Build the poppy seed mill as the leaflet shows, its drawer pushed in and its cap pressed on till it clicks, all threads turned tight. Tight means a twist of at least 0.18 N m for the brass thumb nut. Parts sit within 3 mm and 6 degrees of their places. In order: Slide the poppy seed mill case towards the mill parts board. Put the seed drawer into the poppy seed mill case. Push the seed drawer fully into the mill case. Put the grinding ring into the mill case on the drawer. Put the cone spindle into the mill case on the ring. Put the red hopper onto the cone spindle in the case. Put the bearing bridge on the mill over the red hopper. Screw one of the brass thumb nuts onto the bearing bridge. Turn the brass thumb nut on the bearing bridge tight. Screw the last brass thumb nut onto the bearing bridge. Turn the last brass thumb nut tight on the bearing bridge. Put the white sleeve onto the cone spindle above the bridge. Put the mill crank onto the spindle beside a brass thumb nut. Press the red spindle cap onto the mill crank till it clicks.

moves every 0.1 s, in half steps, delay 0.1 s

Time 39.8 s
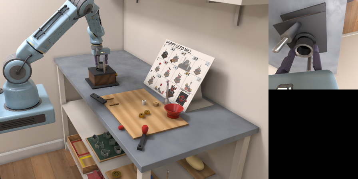C524 R447634637501600500409501459050e440538570

R500516500e510512503
R500512500
R500506500
R500500500
hold
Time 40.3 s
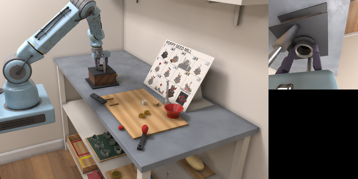C524 R447638637501600501409501459050e442540571

hold
R500502500500500500510
R500502500500500500507
hold
hold
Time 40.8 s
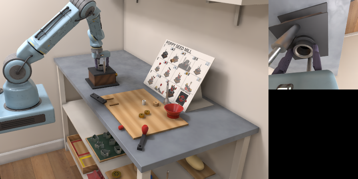C524 R448638637501600501409501459057e442540571

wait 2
R498494498
R498484498
R500458498
R505432495
R526410479
R548402462
